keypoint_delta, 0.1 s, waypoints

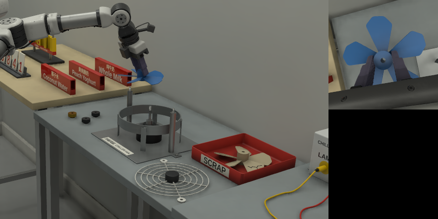R -54 509 1885, 34 91 24, 59 0 -81, 33. Camera 667, 2 33 94, 100 -5 0

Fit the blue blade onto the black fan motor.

R510450411507500489493500507
